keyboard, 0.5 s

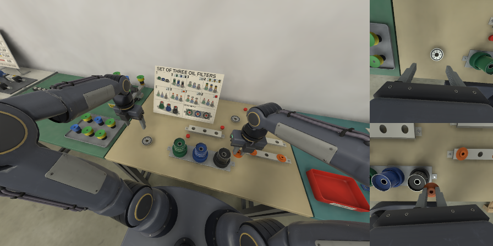R 229 483 243, 0 100 0, 99 0 -16, 20. L -241 469 381, 0 100 0, 97 0 -25, 77. Base. Camera 621, 0 77 64, 100 0 0

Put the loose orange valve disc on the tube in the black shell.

R> a37 r3 w14 x6
